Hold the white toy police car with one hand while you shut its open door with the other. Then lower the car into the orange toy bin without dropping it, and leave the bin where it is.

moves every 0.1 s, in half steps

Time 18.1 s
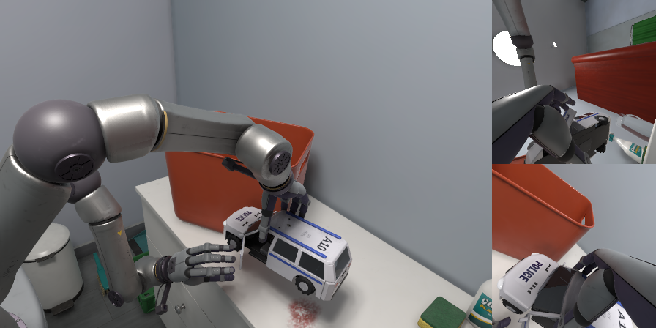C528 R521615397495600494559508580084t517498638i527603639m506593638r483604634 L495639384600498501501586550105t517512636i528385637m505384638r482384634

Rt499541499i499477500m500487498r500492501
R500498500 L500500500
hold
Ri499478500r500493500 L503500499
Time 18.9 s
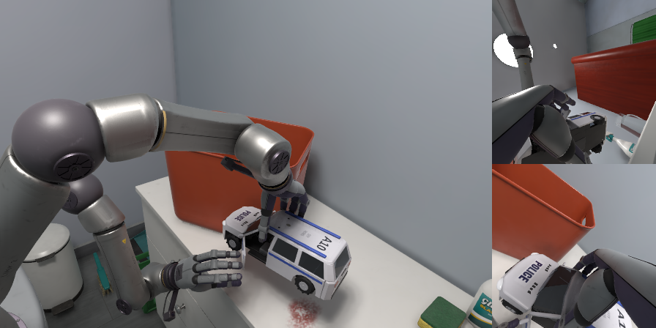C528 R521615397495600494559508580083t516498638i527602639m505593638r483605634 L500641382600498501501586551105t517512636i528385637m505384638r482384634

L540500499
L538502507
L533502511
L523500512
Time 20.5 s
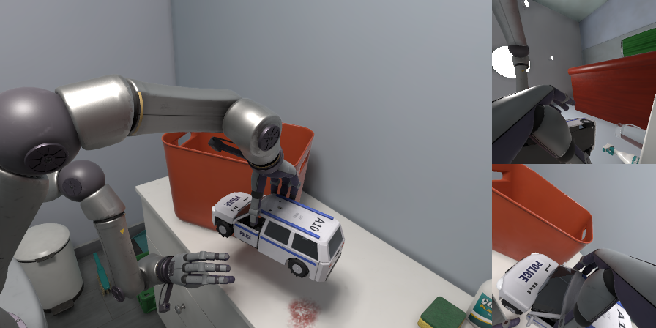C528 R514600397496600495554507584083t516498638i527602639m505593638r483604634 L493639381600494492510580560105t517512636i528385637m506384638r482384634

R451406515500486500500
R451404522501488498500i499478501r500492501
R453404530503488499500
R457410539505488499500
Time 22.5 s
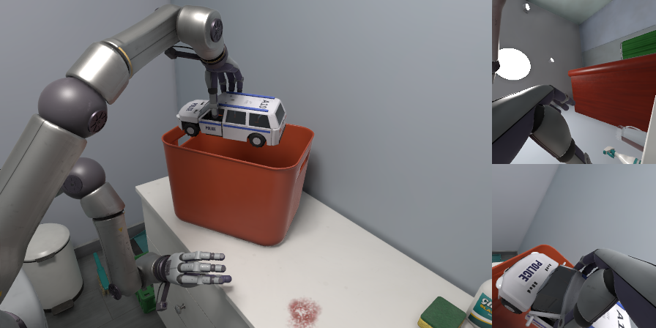C528 R486567463508599511527487596083t517498638i527602639m505593638r483604634 L492639381599494491510579560105t517512636i528385637m506384638r482384634

Ri499479501r500493500
R500502500i499479501r500492501
R505518508497498501500i499478501r500492501
R509540515496498502500i499478500r500492501
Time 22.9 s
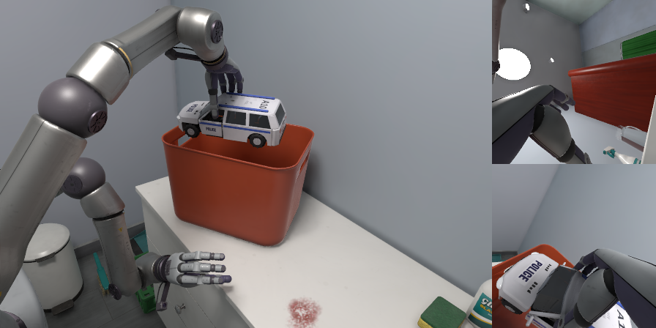C528 R486569464508599510526488596083t517498638i527602639m506593638r483604634 L492639381599494491510579560105t517512636i528385637m506384638r482384634

R515568525493498503500i499478500r500493500
R517582527493498503500i499478500r499493500
R518596532493498503500i499478500r499493500
R519598530495500501500i499478500r500493500
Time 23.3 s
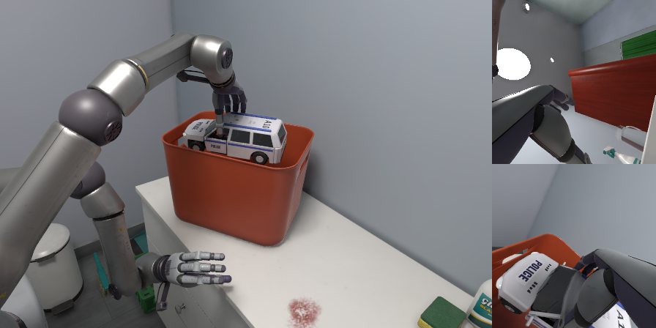C528 R490586469505600506525493597083t517498638i527602639m505593638r483604634 L492639381599494491510579560105t517512636i528385637m505384638r482384634

R519600530495500501500i499479500r500493501
R517596529495498501500i499479500r500492501
R516598528495498501500i499479500r500492501
R514598527495498501500i500479501r499493500
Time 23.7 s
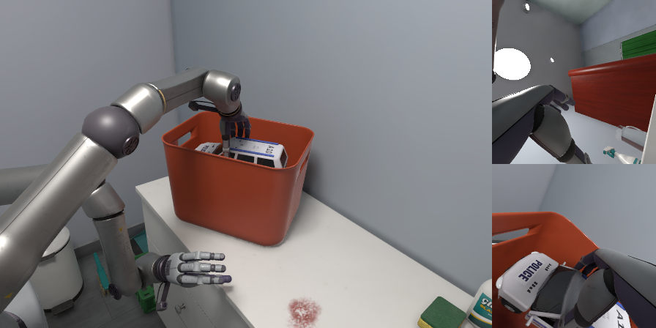C528 R493609476504600501524498597083t517498638i527602638m506593638r483604634 L492639381599494491510579560105t517512636i528385637m505384638r482384634

R514596527496498500500i500479501r499493500
R512598526496498500500t500539500i500478501r499493500
R507588523497498501500i500478500r499493500
R507578519i500478500m500487498r499493500
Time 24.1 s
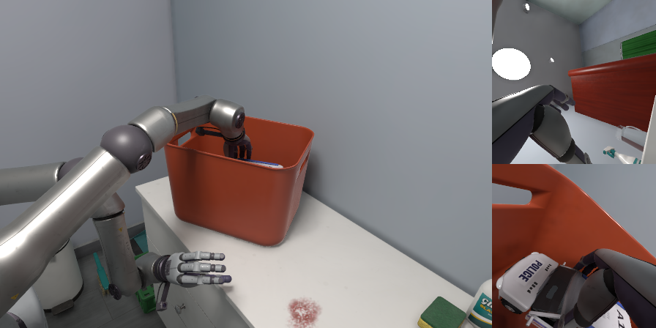C528 R495629481503600498523501597083t517498638i527602639m506593638r483604634 L492639381599494491510579560105t517512636i528385637m505384638r482384634

R504562512i500478500r499492501
R501538505498500499500i500479501r500492501
R501526503i500479501r499493501
R501520503i500479501r499493500
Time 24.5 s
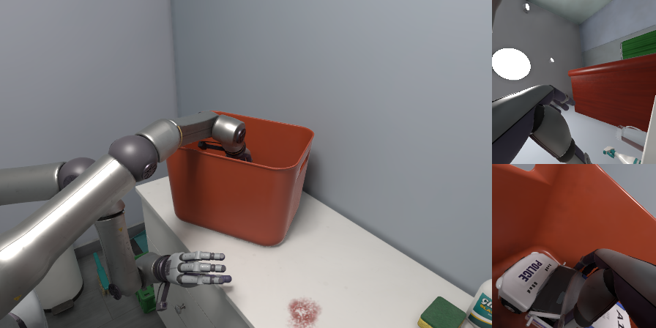C528 R496640482503600497523503597084t517497638i527602639m505593638r483604634 L492639381599494491510579560105t517512636i528385637m506384638r482384634

R500510500i500479500m500488498r499494500
Ri500479500r499494500
Ri500479500r499493500
Ri500479500r499493500
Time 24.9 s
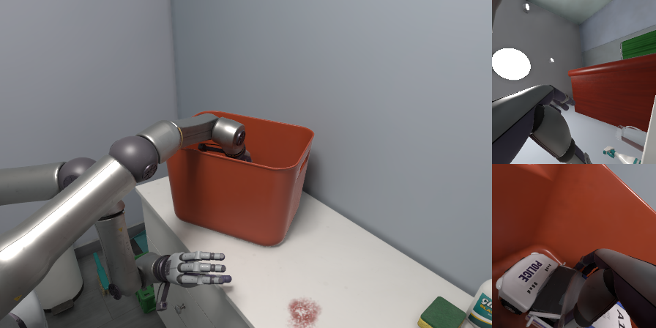C528 R496641482503600497523503597083t516497638i527602639m506593638r483604634 L492639381599494491510579560105t517512636i528385637m505384638r482384634

R500502500t500530501i500484501m500491499r499495500
R500500500t500510502i500495501m500497500r500498500
R500496500t500499500i500501500m500501500r500501500
R500494500t500499500i500501500m500501500r500501500
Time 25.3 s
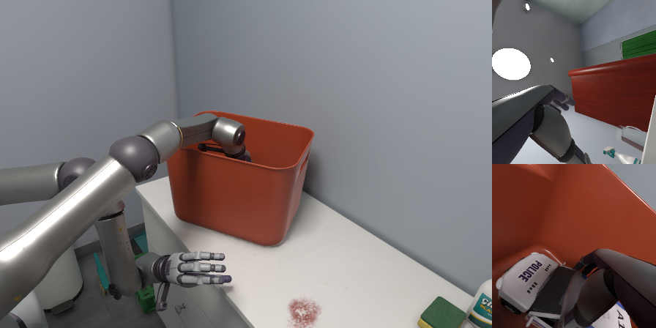C528 R496641482503600496523503597087t517495637i527603639m505594638r483604634 L492639381599494491510579560105t517512636i528385637m505384638r482384634

R500492500t500500501i500501500m500502500r500502500
R500490500t500499500i500502500m500502499r500503500
R500490500t500497499i500505500m500506499r499506500
R500488500t500495499i501506500m500517499r499508500
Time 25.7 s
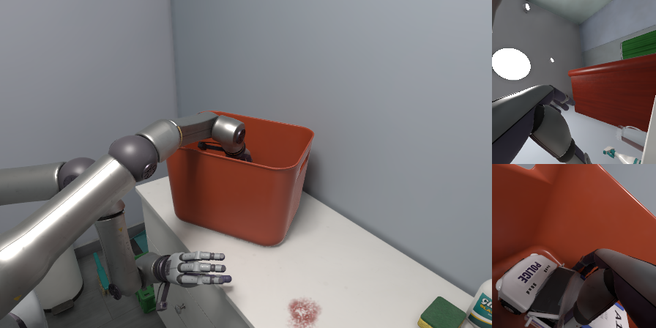C528 R496640482503600497523502597094t517492637i528607639m505599638r483608634 L492639381599494491510579560105t517512636i528385637m506384638r482384634

R501486498i501506499m500521499r499507500
R499482497502500501500i501505499m500514500r500505500
R498474496m500504500
R496466495m500499501
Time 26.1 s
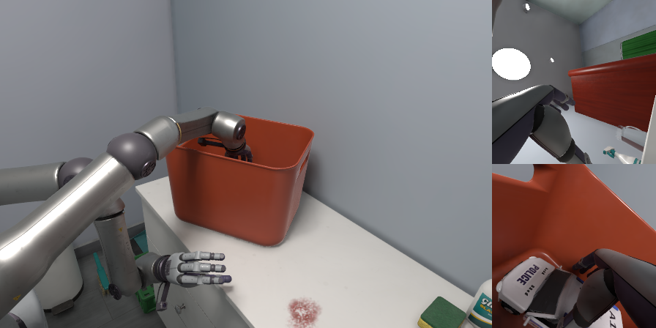C528 R496635482503600498523502597106t517488636i528614638m506618637r482616634 L492639381599494491510579560105t517512636i528385637m506384638r482384634

R494458491
R492442483503500499500m500499500
R489426477
R485414470503502499500
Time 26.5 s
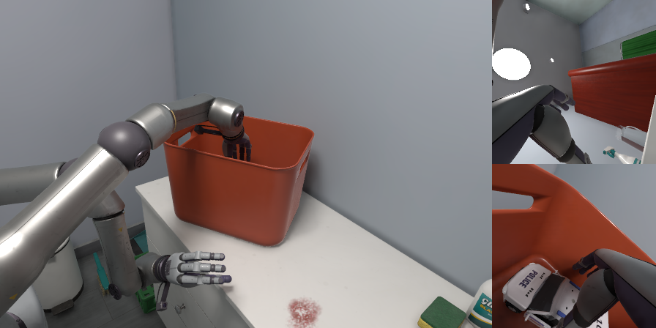C528 R494623479503600499523500597106t517488636i528614637m506616638r482616634 L492639381599494491510579560105t517512636i528385637m505384638r482384634

R480410467503502499500
R480404464505502499500
R480406467505502499500
R481406465505502499500
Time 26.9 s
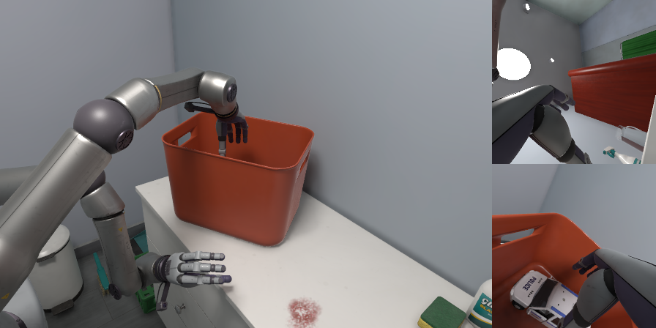C528 R490603472504600503524496597106t517488636i528614637m505616638r482616634 L492639381599494491510579560105t517512636i528385637m506384638r482384634

R479406466505502499500
R480406464505502499500
R480408464505502499500
R478410463507502497500
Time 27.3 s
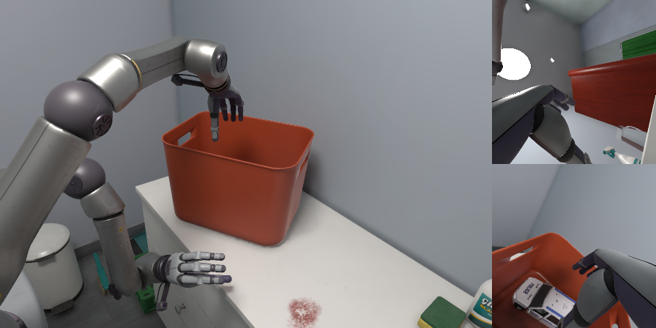C528 R486582464506600507526492596106t517488636i528614637m505616638r482616634 L492639381599494491510579560105t517512636i528385637m505384638r482384634

R480420464505502496500
R483434471504500498500
R490458482503500499500
R494478491
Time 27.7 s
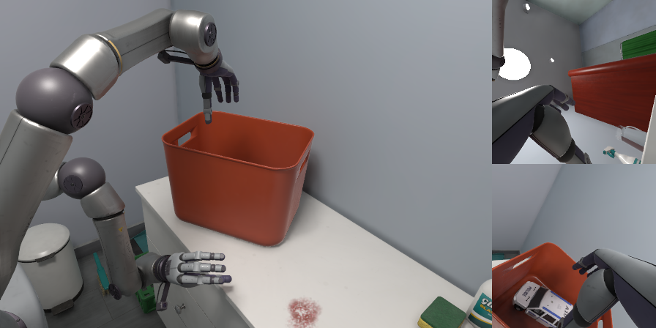C528 R483568458508599511526488596106t517488636i528614637m505616638r482616634 L492639381599494491510579560105t517512636i528385637m506384638r482384634

hold
hold
hold
hold
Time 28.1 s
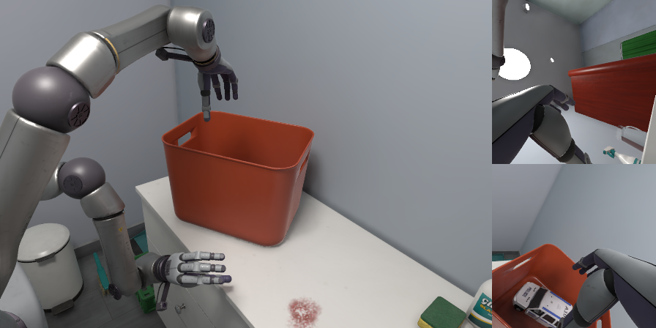C528 R482567458508599511526488596106t517488636i528614637m506616638r482616634 L492639381599494491510579560105t517512636i528385637m506384638r482384634

hold
hold
hold
hold
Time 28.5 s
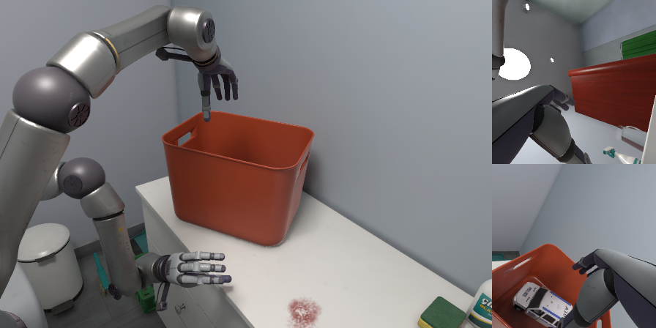C528 R482567458508599511526488596106t517488636i528614637m505616638r482616634 L492639381599494491510579560105t517512636i528385637m506384638r482384634

done
